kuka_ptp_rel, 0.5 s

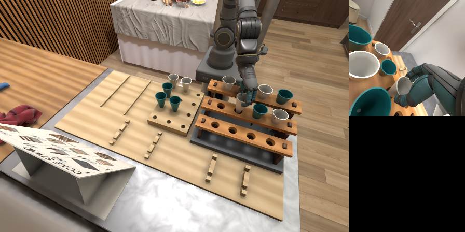R joints 90 6 110 117 0 28 -10, 456 152 209, 1 -2 -100, 88 47 0, 39, tips 13 13 105, 18 65 105, 3 64 105. Torso joints 515. Base. Camera 955 96 636, -59 -24 -77, -39 92 1

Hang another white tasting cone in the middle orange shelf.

PTP_REL {A1 -3.09, A2 -7.07, A3 -6.13, A4 1.96, A5 18.62, A6 -2.32, A7 -15.58}
GRIP(24.4)
